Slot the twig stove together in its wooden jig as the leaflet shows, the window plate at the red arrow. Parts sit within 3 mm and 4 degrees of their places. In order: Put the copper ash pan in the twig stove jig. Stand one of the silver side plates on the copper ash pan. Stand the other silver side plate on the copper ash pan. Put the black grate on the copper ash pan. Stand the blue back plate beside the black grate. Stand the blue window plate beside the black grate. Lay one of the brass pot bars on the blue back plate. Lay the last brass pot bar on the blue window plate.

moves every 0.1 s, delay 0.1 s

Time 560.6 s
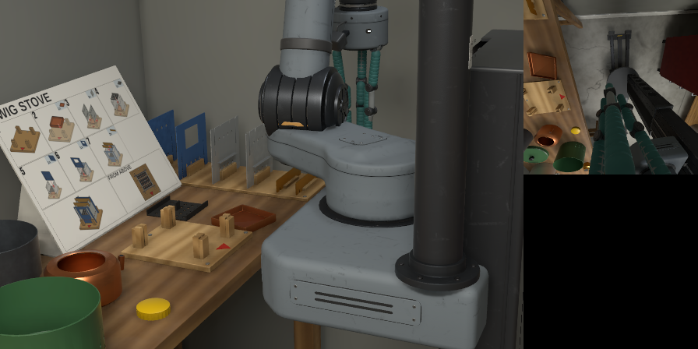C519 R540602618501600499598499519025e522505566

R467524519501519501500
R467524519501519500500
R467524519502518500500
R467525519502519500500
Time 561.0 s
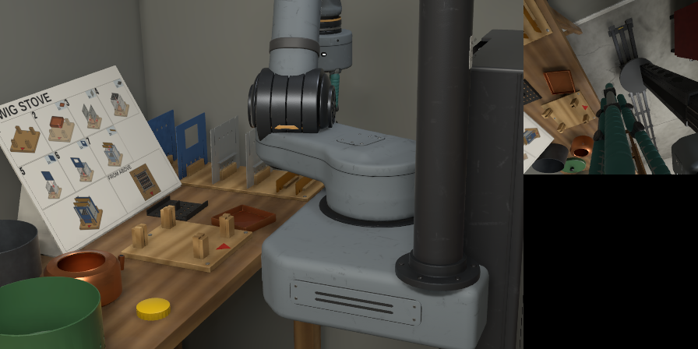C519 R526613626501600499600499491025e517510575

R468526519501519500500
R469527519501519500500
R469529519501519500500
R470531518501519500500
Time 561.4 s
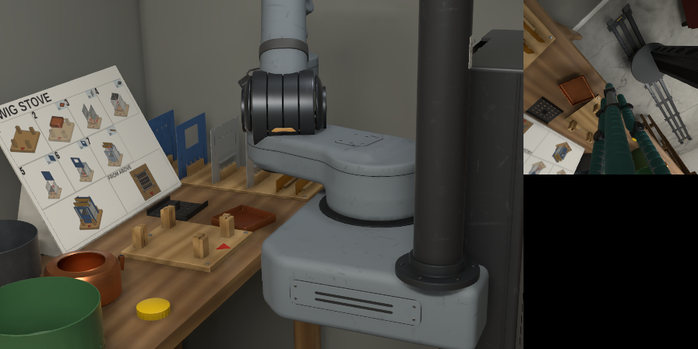C519 R512625634501600499593499463025e510517584

R471534518502518501500
R473538517502519501500
R480536513501516500500
R489531508501511500500
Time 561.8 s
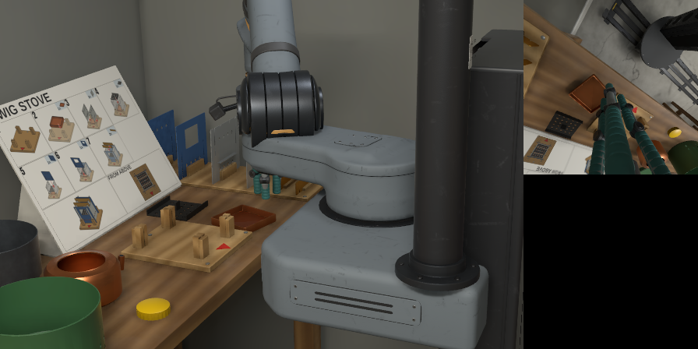C519 R500640641501600499579499438025e503528594

R496520504502506501500
hold
hold
hold
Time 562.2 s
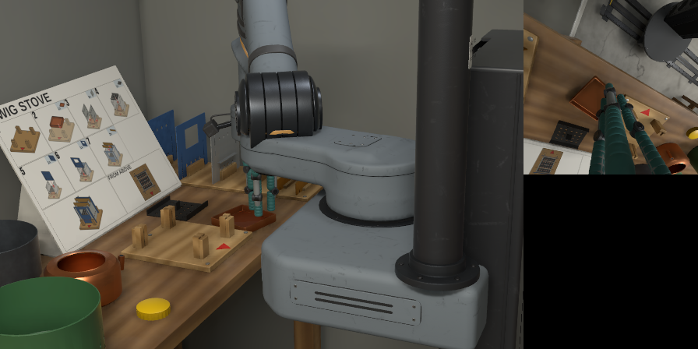C519 R498647643500600501574500433025e500535598

R500502500
R500509501500499500500
R501516501
R501518501
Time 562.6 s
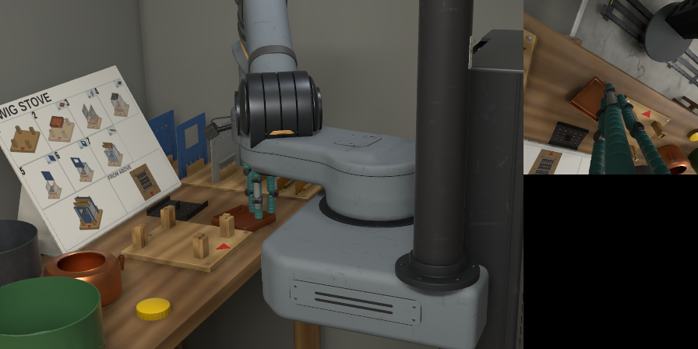C519 R498650643500600501574500433025e500536599

R500516500
R500509500
hold
R500500500
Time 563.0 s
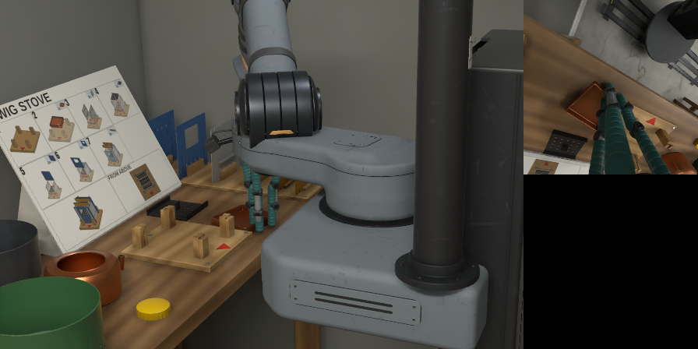C519 R498655643500600501574500433025e500540601

hold
R500500500499500500475
hold
hold
hold
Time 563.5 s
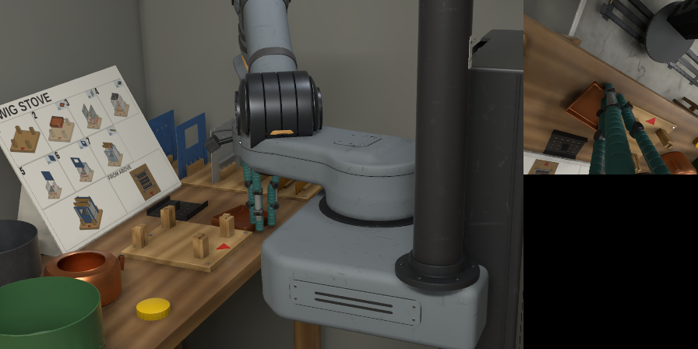C519 R498655643500600500574500433021e500540601

hold
hold
hold
hold
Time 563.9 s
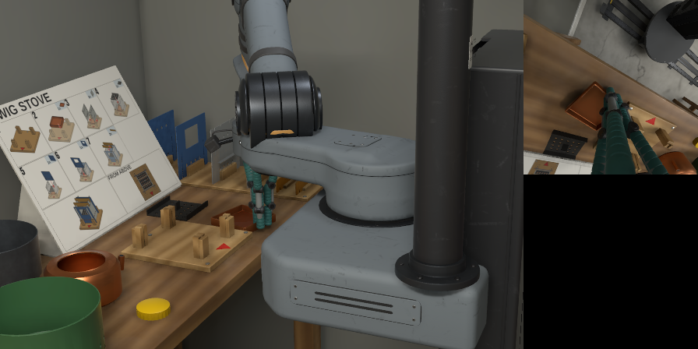C519 R498655643500600500574500433008e500540601

hold
hold
R499489500500499500500
R498476499500497500500
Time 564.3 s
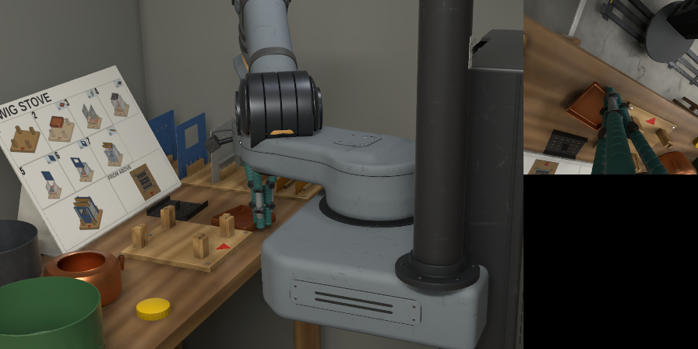C519 R498655643500600500574500433007e500540601

R494465494500495500500
R489461488500494500500
R480464481500492500500
R473473475500491500500
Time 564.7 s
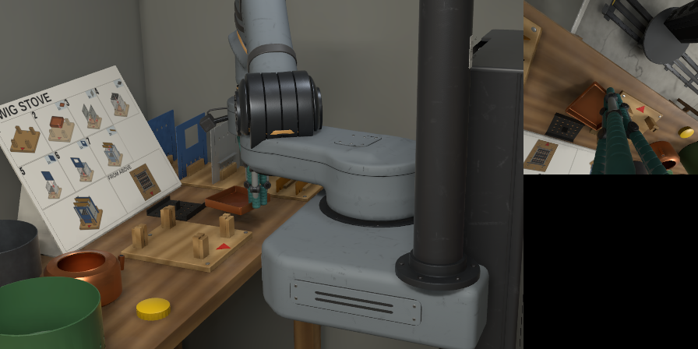C519 R495642641500600501579501438007e499530595

R468483470499492500500
R467491467499492500500
R467500468499492500500
R469507471500492500500
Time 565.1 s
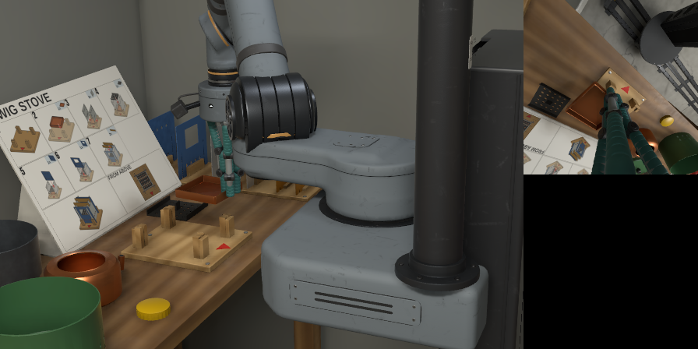C519 R482633628500600501586501449007e492523583

R479512480500494500500
R490515489499497500500
R497510496499499501500
R499503500
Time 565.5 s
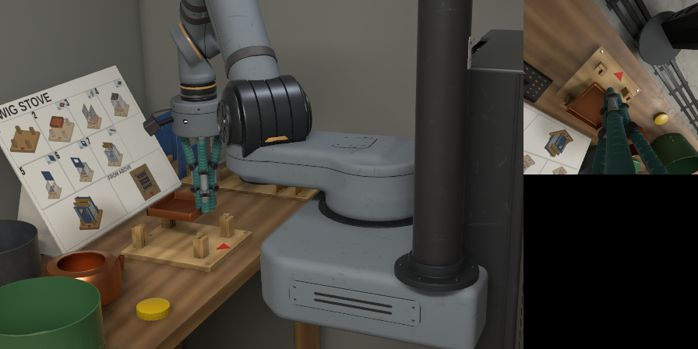C519 R473638619500600500590500456007e485523579

hold
hold
R500511499501500500500
R501521499502500500500
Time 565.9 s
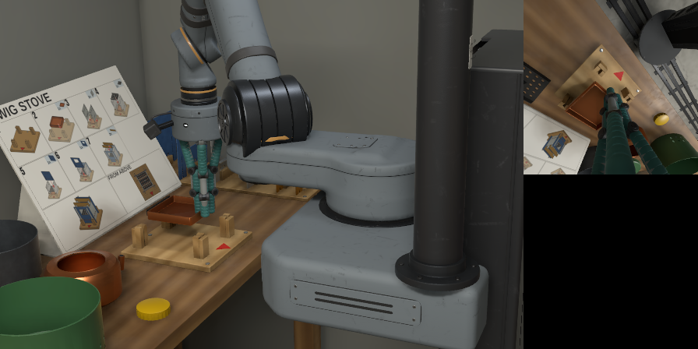C519 R472639619500600500590500457007e485524579

R501525499
R500524500
R500519500
R500512500
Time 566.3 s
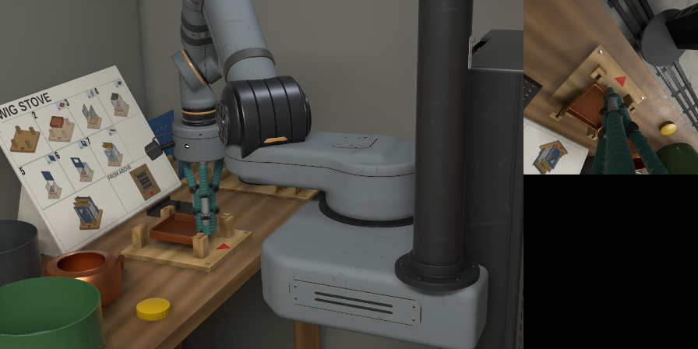C519 R473648619500600501590501457007e483529583

R500505500
hold
hold
R500501500500500500514
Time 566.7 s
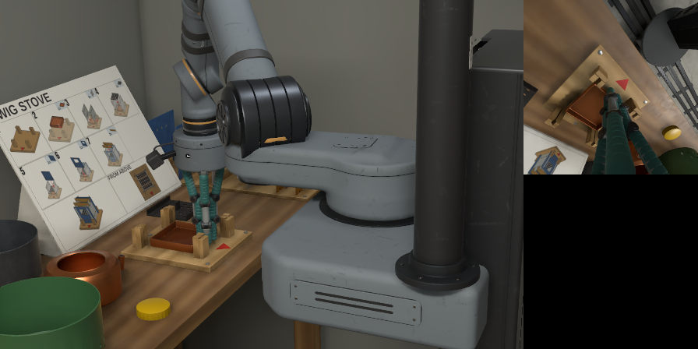C519 R473652619499600502590501457007e483531584

hold
hold
hold
hold
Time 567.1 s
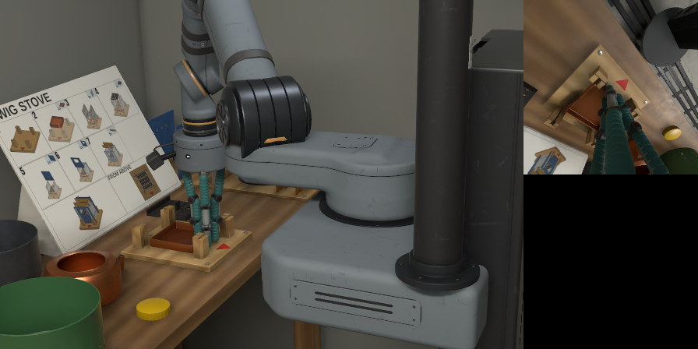C519 R472652619499600501590501457021e483531584

hold
R500488500500500500504
R500476500
R500464499
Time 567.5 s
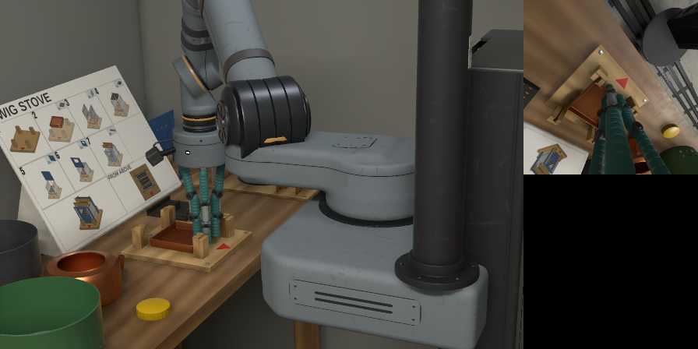C519 R472649619499600502590501457024e483530583

R499456499
R497452500
R494451501499499499500
R486453502
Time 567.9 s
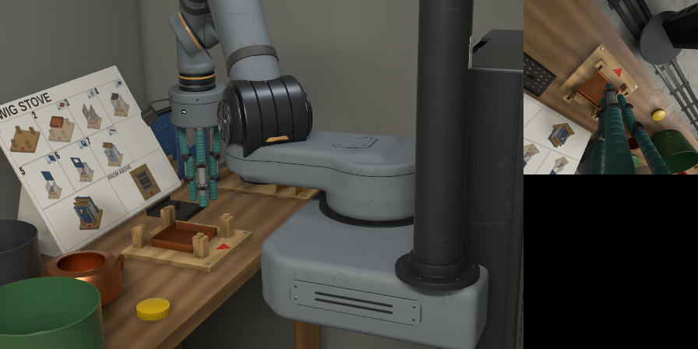C519 R472630619499600502590502457026e486520575

R477458504
R468473504498501500500
R464490504
R476508503
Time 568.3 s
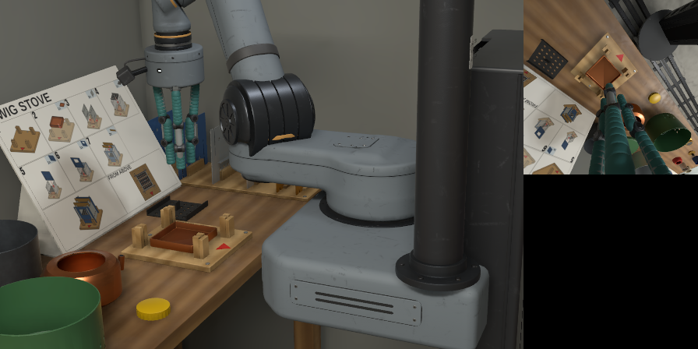C519 R461614620500600501590501457026e484516570

R490517502
R498513500
hold
R500500500
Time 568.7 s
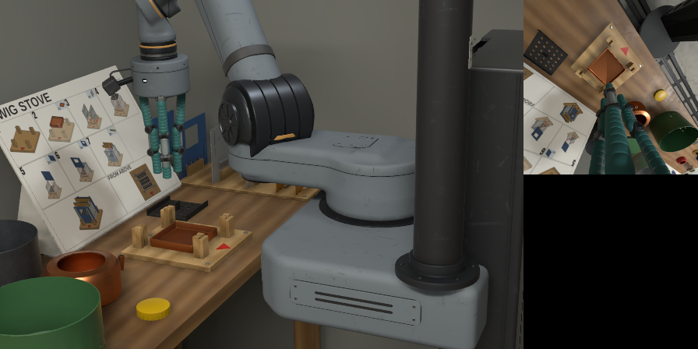C519 R456620621500600500590500457025e480520573

hold
hold
B500495500
B500486500
B500475500
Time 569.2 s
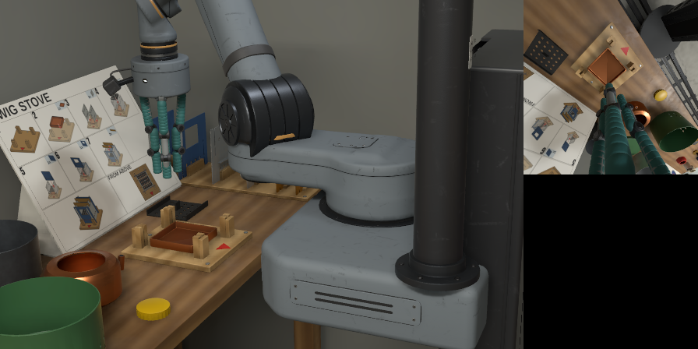C519 R457619621500600501590500457025e480519574

B500465500
B500457500
B500449500
B499443500
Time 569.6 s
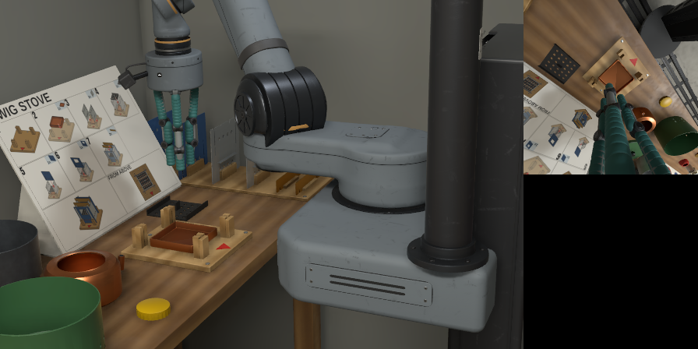C519 R463619634500600501590500457026e486519586

B499438500
B500435500
B500432500
B500432500
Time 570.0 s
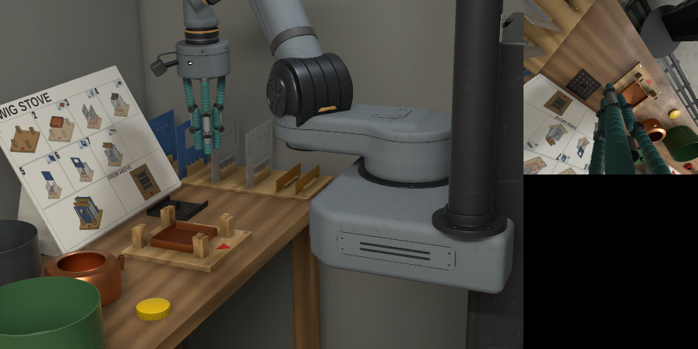C519 R473619655500600501590501457026e497519610

B500433500
B499436500
B499440500
B500446500
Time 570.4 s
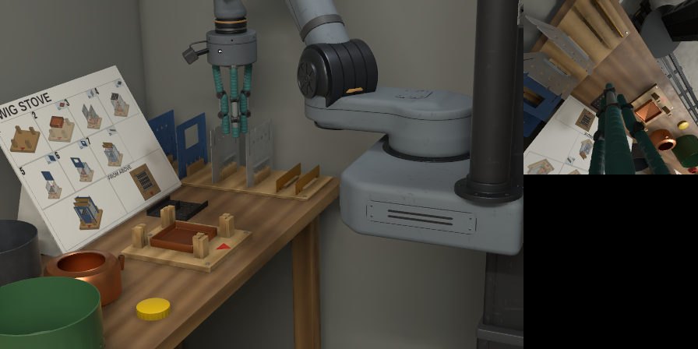C519 R487619685500600500590500457025e510519637

B500452500
B500460501
B500469501
B500480500
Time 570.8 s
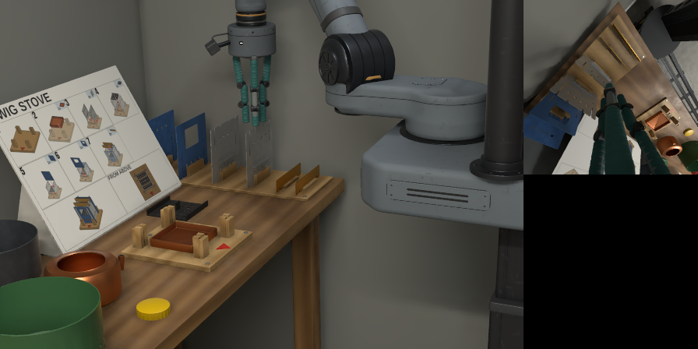C519 R496620704500600500590500457025e519519656

hold
hold
hold
hold
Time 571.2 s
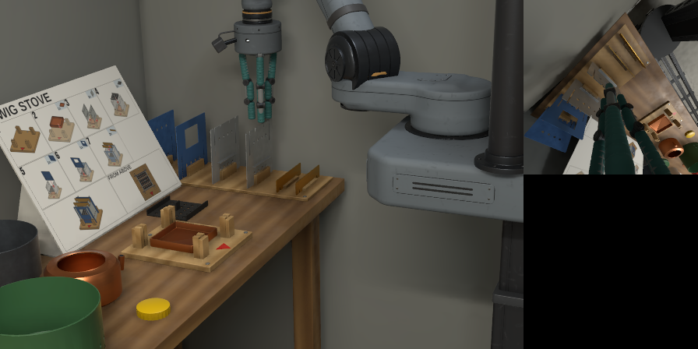C519 R498619709500600500590500457026e521519661

hold
hold
hold
hold
